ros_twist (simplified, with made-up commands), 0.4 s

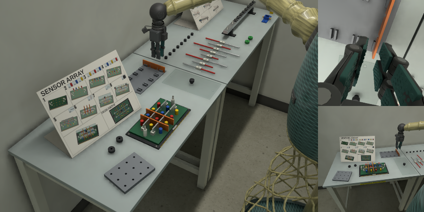R 777 -496 119, 0 1 -100, -40 -92 -1, 21. Camera 549 1049 1058, 11 -76 -64, -99 -15 1

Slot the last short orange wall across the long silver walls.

twist: {linear: {x: 0.010, y: -0.037, z: -0.057}, angular: {x: 0.00, y: 0.00, z: 0.00}}
gripper: {position: 0.021}
